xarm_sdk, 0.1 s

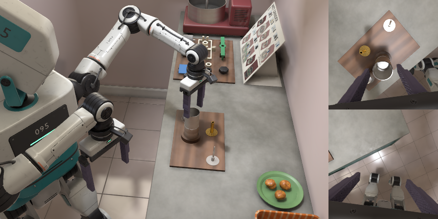R 367 61 266, 0 0 -100, 0 -100 0, 128. L 325 545 171, 0 0 -100, 0 -100 0, 76. Base. Camera 941 -350 1122, -49 57 -66, 76 65 0
right.set_servo_cartesian([367.2, 61.1, 266.4, -180.0, 0.0, 0.0])
right.set_gripper_position(850)
left.set_servo_cartesian([324.7, 545.3, 171.4, -179.9, -0.2, 0.1])
left.set_gripper_position(502)
base.move(0.0, 0.0, 0.0)

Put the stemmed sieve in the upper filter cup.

right.set_servo_cartesian([367.6, 61.4, 266.1, -180.0, 0.0, 0.0])
left.set_servo_cartesian([355.9, 535.2, 179.4, -180.0, -0.1, 0.1])
left.set_gripper_position(237)
base.move(-0.1, 0.0, 0.0)
